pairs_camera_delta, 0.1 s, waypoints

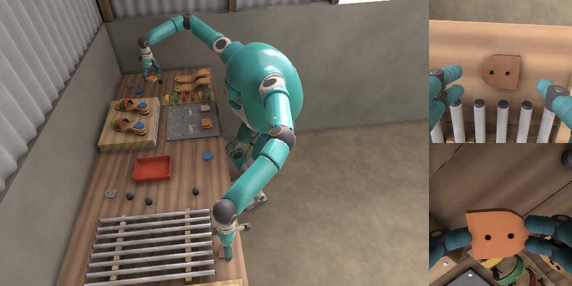R -388 -404 1614, 4 70 71, 52 -62 58, 49, tips 0 -35 132, 12 30 130, -12 31 131. L 41 363 911, 5 70 72, 8 71 -70, 78, tips 0 48 146, 12 -47 147, -12 -47 147. Base. Camera 956, -4 -71 -71

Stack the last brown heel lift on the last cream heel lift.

R: position x=+0 y=+0 z=+1 rotation rx=+0.4 ry=-0.2 rz=+0.0 grip=-14 thumb thumb_x=+0 thumb_y=+10 thumb_z=-3 index index_x=+0 index_y=-7 index_z=-2 middle middle_x=+0 middle_y=-8 middle_z=-3 | L: position x=-2 y=+7 z=+6 rotation rx=-0.1 ry=+0.0 rz=+0.0 grip=-2 thumb thumb_x=+0 thumb_y=-2 thumb_z=+0 index index_x=+0 index_y=+2 index_z=+0 middle middle_x=+0 middle_y=+2 middle_z=+0 | base forward=+0 left=+0 turn_left=+0.0
